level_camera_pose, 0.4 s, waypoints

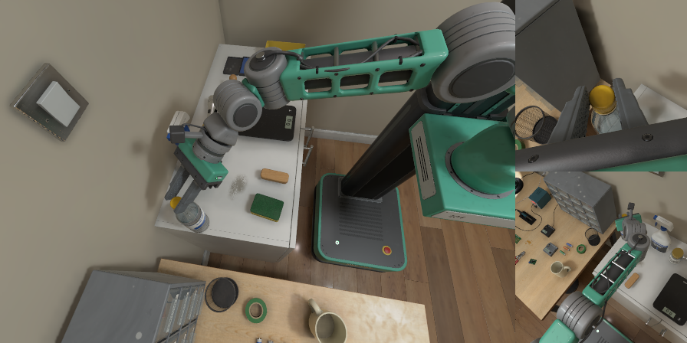R -195 484 157, -58 65 -49, -65 0 76, 30. Camera 706, -2 90 43, 100 2 0
R451621289442565451435500576030

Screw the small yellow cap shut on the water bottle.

R452624289429566476468500595000
